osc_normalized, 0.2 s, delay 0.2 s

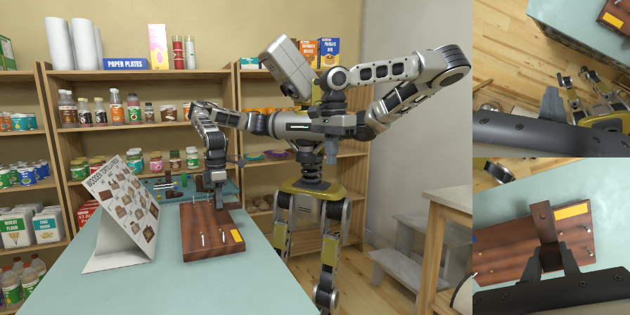R 470 -136 128, 0 0 -100, 66 75 0, 30. L 380 200 288, 0 0 -100, -48 -88 0, 0. Base. Camera 1051 383 439, -78 -59 -20, -59 80 -4

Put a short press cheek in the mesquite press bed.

[0.059, -0.017, -0.001, 0.001, 0.000, -0.362, 0.65, 0.000, 0.000, 0.000, 0.000, 0.000, 0.000, 1.00, 0.000, 0.000, 0.000]
